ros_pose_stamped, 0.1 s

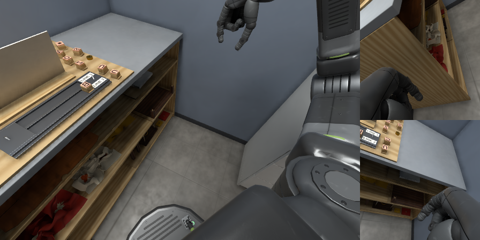R 404 -382 1091, -6 6 -100, 98 21 -5, 25, tips 15 19 125, 15 74 125, 6 43 74, -10 40 66, -22 39 60. L 93 649 772, -1 1 -100, -82 57 1, 26, tips 15 -19 125, 15 -74 126, 6 -44 74, -10 -40 66, -21 -39 60. Base. Head -31 46. Camera 130 -42 1269, 48 -36 -80, -52 -85 8
right_pose: {position: {x: 0.4043, y: -0.3825, z: 1.0912}, orientation: {x: -0.630, y: -0.775, z: -0.002, w: 0.041}}
right_gripper: {position: 0.0250}
right_thumb: {thumb_x: 0.0148, thumb_y: 0.0188, thumb_z: 0.1246}
right_index: {index_x: 0.0152, index_y: 0.0743, index_z: 0.1253}
right_middle: {middle_x: 0.0064, middle_y: 0.0433, middle_z: 0.0737}
right_ring: {ring_x: -0.0101, ring_y: 0.0401, ring_z: 0.0658}
right_little: {little_x: -0.0216, little_y: 0.0392, little_z: 0.0597}
left_pose: {position: {x: 0.0925, y: 0.6486, z: 0.7722}, orientation: {x: 0.465, y: -0.885, z: -0.005, w: 0.002}}
left_gripper: {position: 0.0255}
left_thumb: {thumb_x: 0.0148, thumb_y: -0.0185, thumb_z: 0.1247}
left_index: {index_x: 0.0153, index_y: -0.0745, index_z: 0.1258}
left_middle: {middle_x: 0.0058, middle_y: -0.0436, middle_z: 0.0744}
left_ring: {ring_x: -0.0100, ring_y: -0.0402, ring_z: 0.0660}
left_little: {little_x: -0.0213, little_y: -0.0394, little_z: 0.0600}
base: {forward: 0.0000, left: 0.0000, turn_left: 0.000}
head: {pan: -0.548, tilt: 0.801}

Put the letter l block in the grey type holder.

right_pose: {position: {x: 0.4044, y: -0.3824, z: 1.0918}, orientation: {x: -0.630, y: -0.775, z: -0.003, w: 0.041}}
right_gripper: {position: 0.0251}
right_thumb: {thumb_x: 0.0150, thumb_y: 0.0192, thumb_z: 0.1246}
right_index: {index_x: 0.0151, index_y: 0.0736, index_z: 0.1255}
right_middle: {middle_x: 0.0064, middle_y: 0.0433, middle_z: 0.0738}
right_ring: {ring_x: -0.0102, ring_y: 0.0408, ring_z: 0.0651}
right_little: {little_x: -0.0214, little_y: 0.0390, little_z: 0.0592}
left_pose: {position: {x: 0.1196, y: 0.6250, z: 0.8165}, orientation: {x: 0.488, y: -0.873, z: -0.001, w: 0.000}}
left_gripper: {position: 0.0254}
left_thumb: {thumb_x: 0.0149, thumb_y: -0.0183, thumb_z: 0.1247}
left_index: {index_x: 0.0152, index_y: -0.0745, index_z: 0.1257}
left_middle: {middle_x: 0.0057, middle_y: -0.0436, middle_z: 0.0744}
left_ring: {ring_x: -0.0101, ring_y: -0.0402, ring_z: 0.0656}
left_little: {little_x: -0.0210, little_y: -0.0395, little_z: 0.0601}
base: {forward: 0.0001, left: -0.0002, turn_left: 0.000}
head: {pan: -0.547, tilt: 0.801}
